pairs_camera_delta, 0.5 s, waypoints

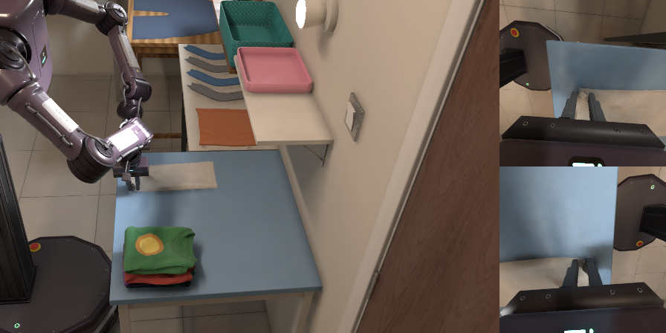R -388 66 1749, -7 67 74, -99 4 -14, 16. L -401 -3 1831, -4 85 52, 99 -5 14, 21. Base. Camera 1203, 9 -77 -63

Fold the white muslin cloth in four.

R: position x=+7 y=+1 z=+2 rotation rx=-0.1 ry=-0.1 rz=+0.1 grip=-10 | L: position x=+8 y=+1 z=+2 grip=-13 | base forward=+0 left=+0 turn_left=+0.0
